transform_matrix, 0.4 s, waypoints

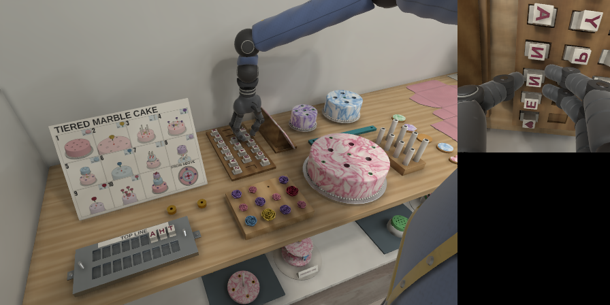R 734 -531 891, 0 0 -100, 52 85 0, 27, tips 0 -25 177, 15 24 178, -15 24 178. Camera 244 271 1563, 46 -62 -64, -82 -57 -3
matrix: -0.853 0.522 0.001 0.734 0.522 0.853 -0.003 -0.531 -0.003 -0.002 -1.000 0.891; gripper: 0.027; thumb: 0.000 -0.025 0.177; index: 0.015 0.024 0.178; middle: -0.015 0.024 0.178

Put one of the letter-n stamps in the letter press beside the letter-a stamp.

matrix: -0.853 0.522 0.003 0.734 0.522 0.853 -0.003 -0.530 -0.004 -0.001 -1.000 0.890; gripper: 0.026; middle: -0.015 0.023 0.178
